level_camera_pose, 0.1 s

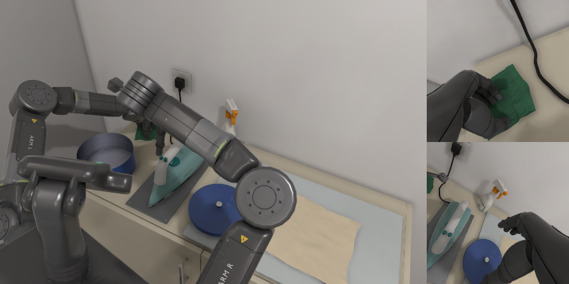R -77 539 596, 0 100 0, 58 0 81, 96, tips 15 -12 123, 21 106 124, 4 106 125, -13 107 122, -28 104 102. L -230 833 954, 0 100 -1, -4 -1 -100, 30, tips 15 -25 125, 21 -69 126, 4 -70 126, -12 -70 122, -27 -72 110. Camera 836, 3 68 74, 100 -4 0
R481635399500600500558500581096t500500500i500500500m500500500r500500500l500500500 L442708488500600499496499400030t500500500i500500500m500500500r500500500l500500500

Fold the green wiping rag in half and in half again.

L442710488500600499497499400032i501495501
